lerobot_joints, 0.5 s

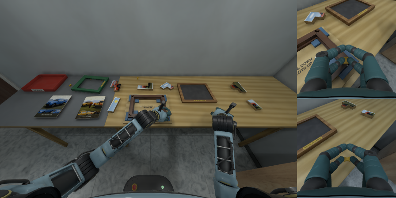R joints -10 4 13 126 -25 -69 124, 461 -438 93, 59 -59 -56, -70 -71 0, 0, tips 19 -5 131, 19 8 131, -19 16 131, -19 -13 131. L joints 19 8 -50 102 11 -54 101, 489 -112 71, 58 -58 -58, -71 -71 0, 0, tips 19 5 130, 19 -8 130, -19 -11 131, -19 9 131. Torso joints 693. Base. Head 0 48. Camera 131 -1 592, 67 0 -74, 0 -100 0
{"right_j1.pos": -10.4, "right_j2.pos": 3.7, "right_j3.pos": 12.7, "right_j4.pos": 125.6, "right_j5.pos": -25.0, "right_j6.pos": -69.0, "right_j7.pos": 124.2, "right_grip.pos": 0, "right_thumb_x.pos": 18.6, "right_thumb_y.pos": -5.3, "right_thumb_z.pos": 130.7, "right_index_x.pos": 18.6, "right_index_y.pos": 7.8, "right_index_z.pos": 130.7, "right_middle_x.pos": -18.6, "right_middle_y.pos": 16.2, "right_middle_z.pos": 131.1, "right_ring_x.pos": -18.6, "right_ring_y.pos": -13.5, "right_ring_z.pos": 131.1, "left_j1.pos": 19.4, "left_j2.pos": 7.7, "left_j3.pos": -50.1, "left_j4.pos": 102.3, "left_j5.pos": 11.3, "left_j6.pos": -54.2, "left_j7.pos": 100.7, "left_grip.pos": 0, "left_thumb_x.pos": 18.6, "left_thumb_y.pos": 4.7, "left_thumb_z.pos": 130.2, "left_index_x.pos": 18.6, "left_index_y.pos": -8.5, "left_index_z.pos": 130.4, "left_middle_x.pos": -18.6, "left_middle_y.pos": -11.3, "left_middle_z.pos": 130.8, "left_ring_x.pos": -18.6, "left_ring_y.pos": 9.1, "left_ring_z.pos": 131.1, "t1.pos": 693.4, "forward.pos": 0.0, "left.pos": 0.0, "turn_left.pos": 0.0, "pan.pos": 0.1, "tilt.pos": 47.9}

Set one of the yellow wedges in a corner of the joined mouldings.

{"right_j1.pos": -10.4, "right_j2.pos": 3.7, "right_j3.pos": 12.7, "right_j4.pos": 125.6, "right_j5.pos": -25.0, "right_j6.pos": -69.0, "right_j7.pos": 124.2, "right_grip.pos": 0, "right_thumb_x.pos": 18.6, "right_thumb_y.pos": -3.9, "right_thumb_z.pos": 129.5, "right_index_x.pos": 18.6, "right_index_y.pos": 4.7, "right_index_z.pos": 128.6, "right_middle_x.pos": -18.6, "right_middle_y.pos": 10.0, "right_middle_z.pos": 129.2, "right_ring_x.pos": -18.6, "right_ring_y.pos": -7.9, "right_ring_z.pos": 128.5, "left_j1.pos": 19.7, "left_j2.pos": 6.8, "left_j3.pos": -50.3, "left_j4.pos": 99.9, "left_j5.pos": 11.1, "left_j6.pos": -52.6, "left_j7.pos": 100.5, "left_grip.pos": 0, "left_thumb_x.pos": 18.6, "left_thumb_y.pos": 3.4, "left_thumb_z.pos": 129.6, "left_index_x.pos": 18.6, "left_index_y.pos": -4.7, "left_index_z.pos": 129.2, "left_middle_x.pos": -18.6, "left_middle_y.pos": -6.2, "left_middle_z.pos": 129.0, "left_ring_x.pos": -18.6, "left_ring_y.pos": 4.0, "left_ring_z.pos": 129.2, "t1.pos": 693.3, "forward.pos": 0.0, "left.pos": -0.1, "turn_left.pos": 0.0, "pan.pos": 0.2, "tilt.pos": 48.0}
